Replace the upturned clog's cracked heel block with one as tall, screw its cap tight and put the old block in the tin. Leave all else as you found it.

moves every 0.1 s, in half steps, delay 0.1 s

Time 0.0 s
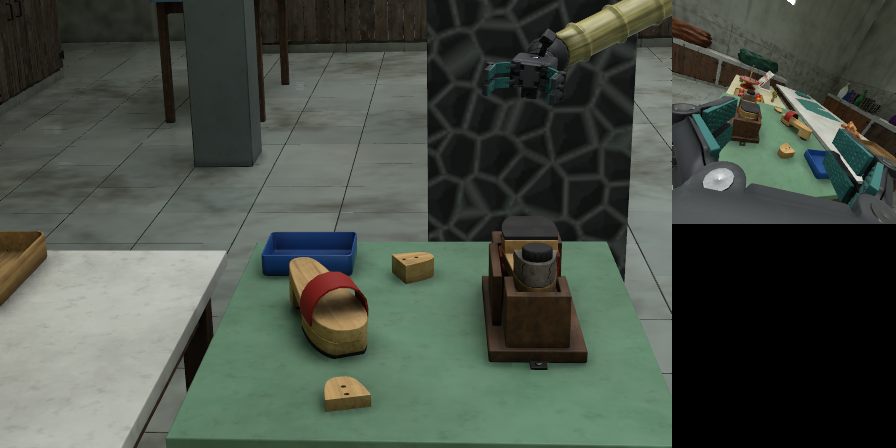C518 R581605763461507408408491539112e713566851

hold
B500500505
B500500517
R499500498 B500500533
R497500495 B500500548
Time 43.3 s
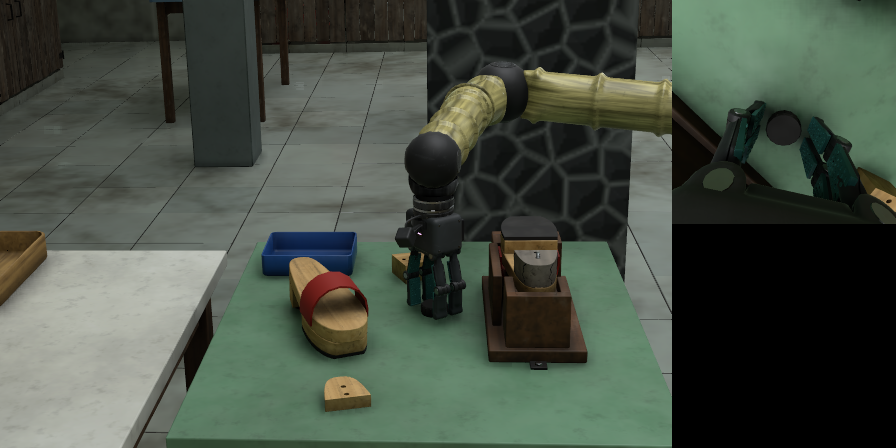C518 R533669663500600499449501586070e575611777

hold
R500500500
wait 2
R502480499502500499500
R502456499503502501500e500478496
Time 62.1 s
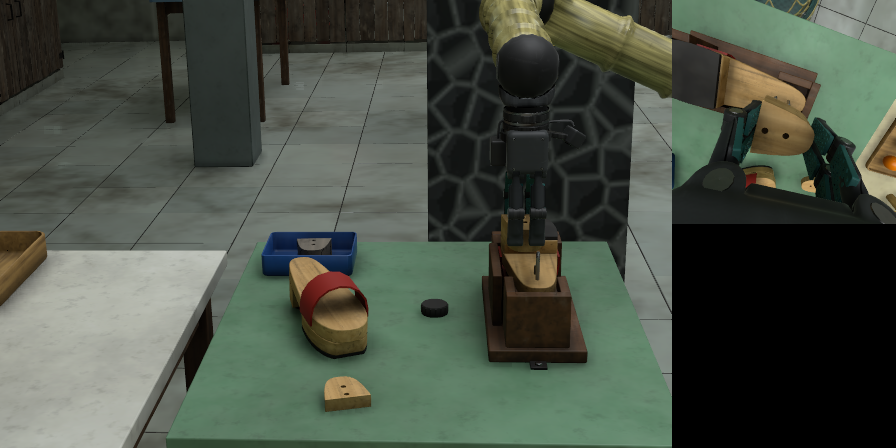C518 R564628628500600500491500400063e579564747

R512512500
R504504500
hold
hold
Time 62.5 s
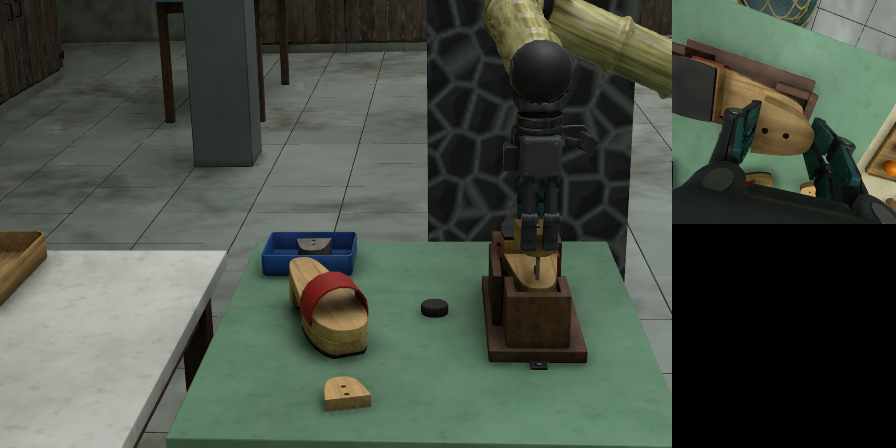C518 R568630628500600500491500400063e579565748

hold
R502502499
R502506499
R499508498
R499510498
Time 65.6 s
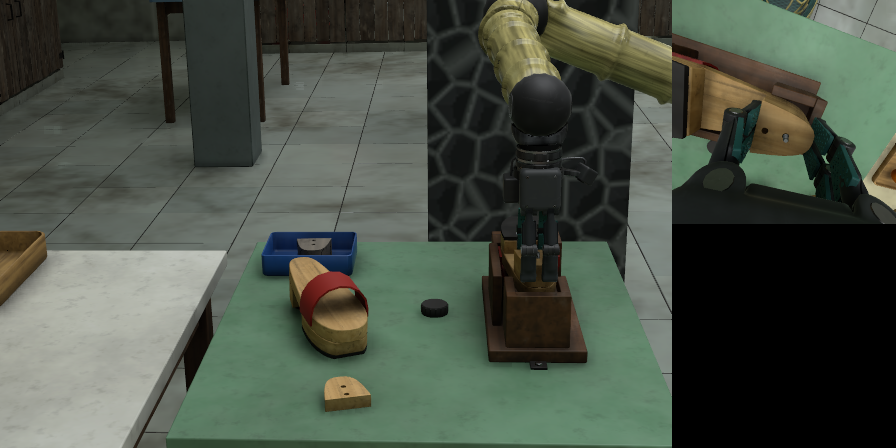C518 R568641628500600499491499400063e576571748

hold
hold
hold
hold
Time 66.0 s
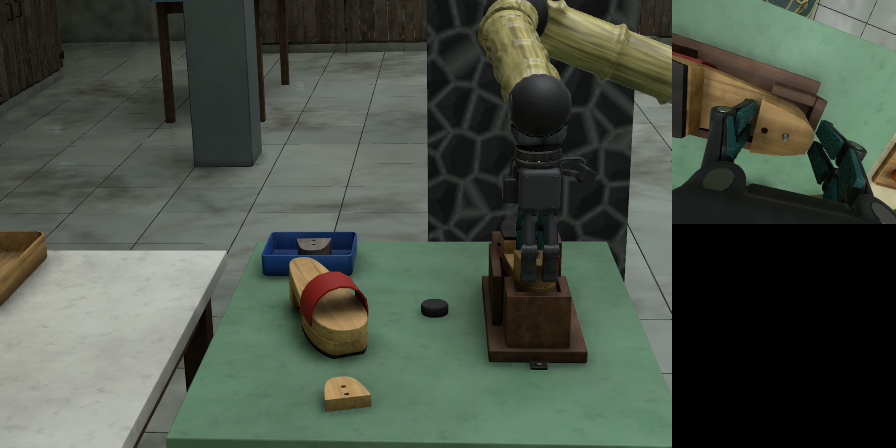C518 R567641628500600499491499400078e576571748

hold
R502480499503500501500
R501458502503496501500e508482498
R492432510502476499500e509484511
R478420522500454500500e508490521
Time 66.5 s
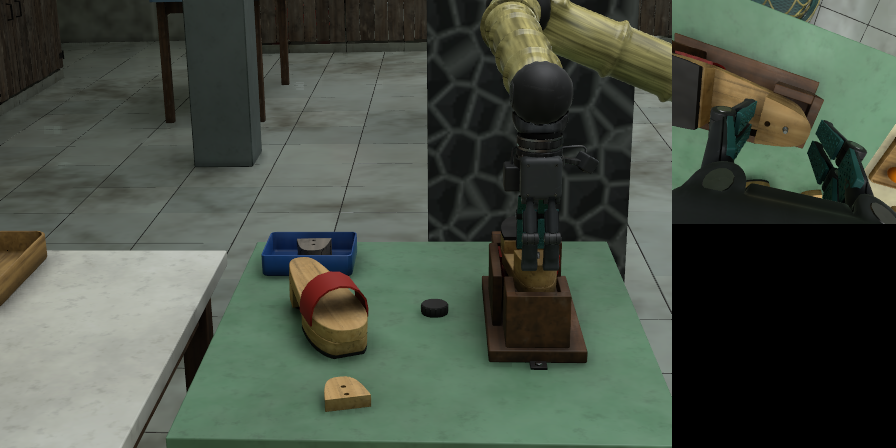C518 R568635628500600500495500400078e577568748

R456442543500438500500e504506537
R441478561501426497500e497530550
R435502567501420497500e493546555
R437510566502420499500e495546550
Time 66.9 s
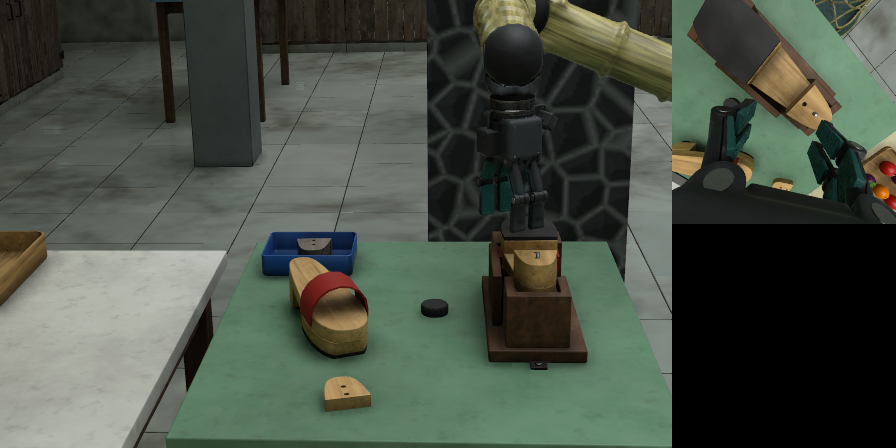C518 R557625639500600500543500410078e578570755

R442510560500422500500e497544546
R443510557500420500500e499542545
R444514559502420499500e499538538
R448520557502420499500e500538535
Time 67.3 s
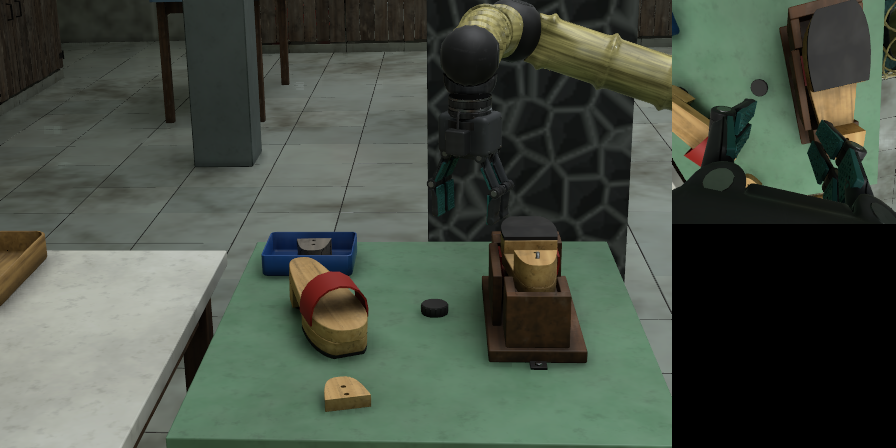C518 R544627652500600500587500450078e577580766

R456540547502420499500e498544532
R464562538500422500500e496552528
R475582524500422500500e493558520
R486588515500424500500e494554513
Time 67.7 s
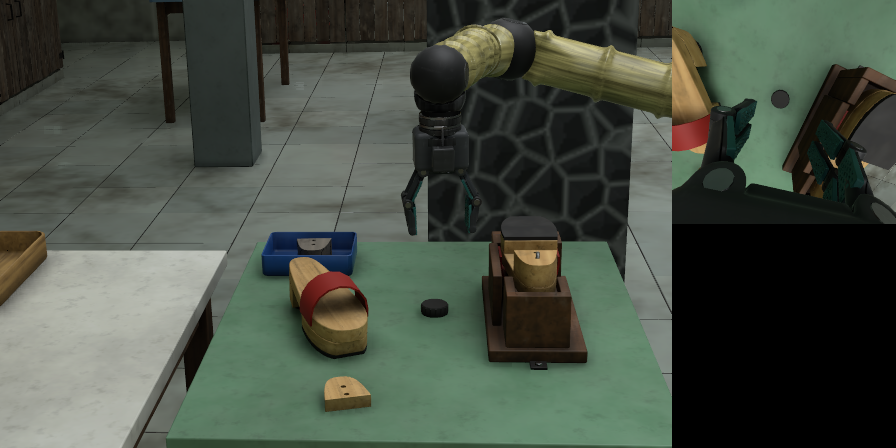C518 R535638662500600500600500507078e577590773

R494584510502434499500e494550510
R497574507500446500500e495544508
R497556502500464500500e497534507
R500538500500478500500
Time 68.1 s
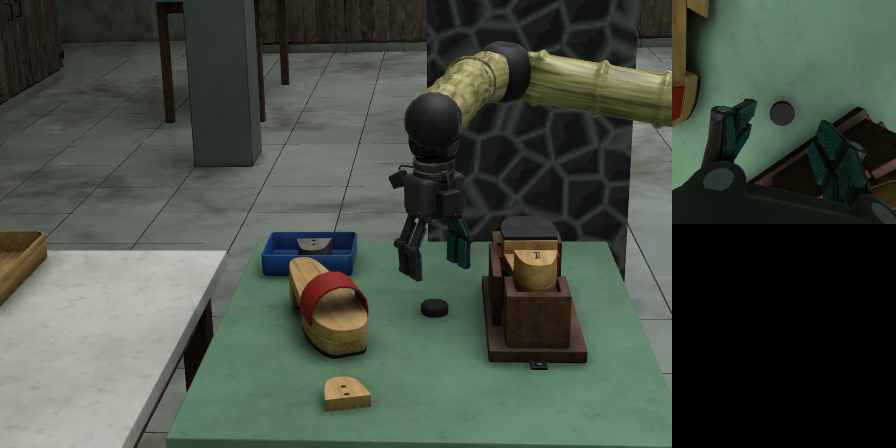C518 R533655664500600501586499551078e575601776

R502520499500488500500
R502510499
hold
R500500500
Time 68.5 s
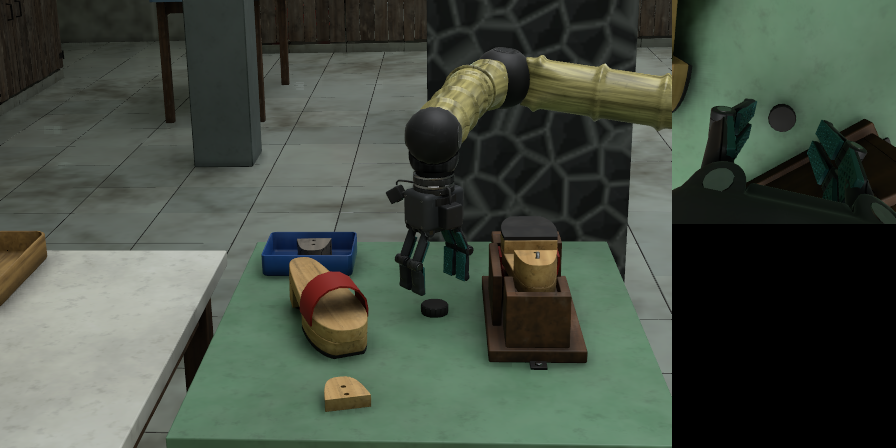C518 R533659664500600501582499557078e575604776

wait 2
R501522497500500500482
R500542496497500499500e497524499
R500546496e497528499
R499536498e498522501
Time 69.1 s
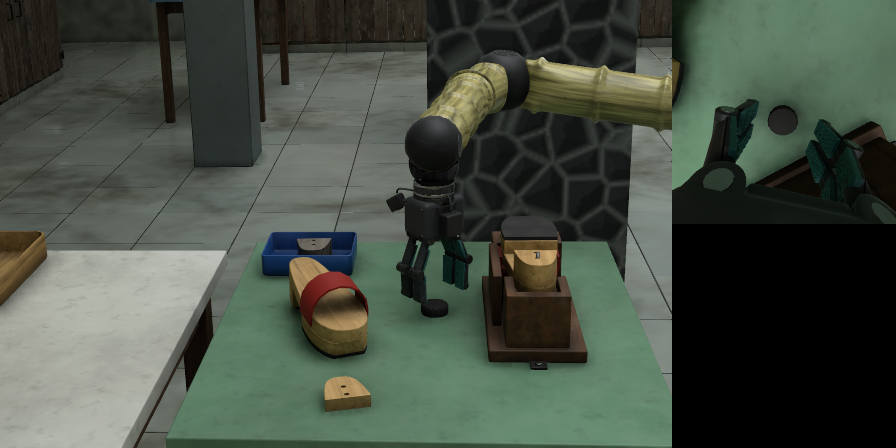C518 R533664663500600501582499557064e575606776

R502520499
hold
hold
hold
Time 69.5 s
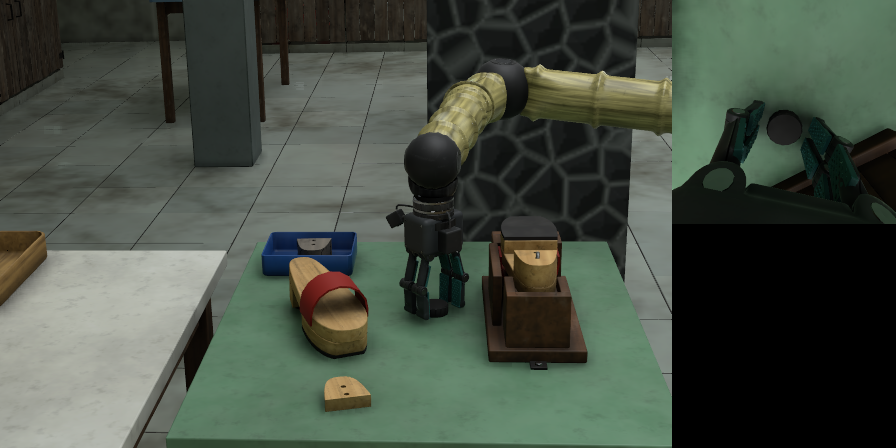C518 R533669663500600500582500557060e575609776

R500498500500500500473
hold
R500500500
hold
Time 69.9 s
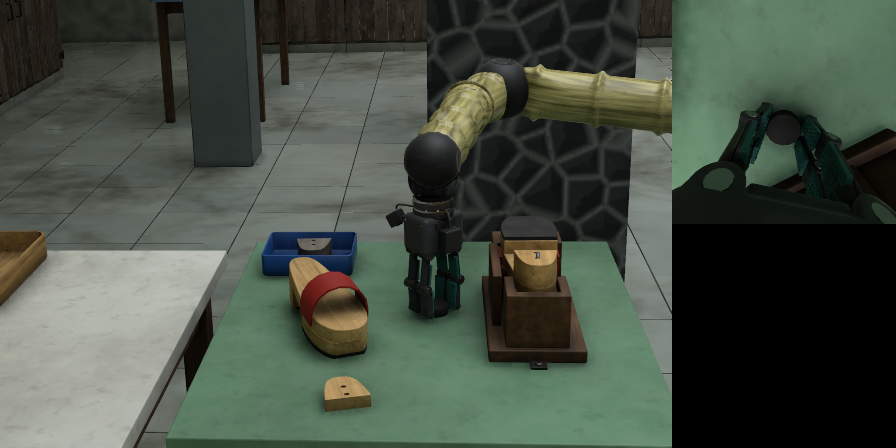C518 R533669663500600500582500557041e575609776

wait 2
R502474499500492500500
R502446499500480500500e503476501
R502410496500458500500e502466496
R501390495500436500500e503456493
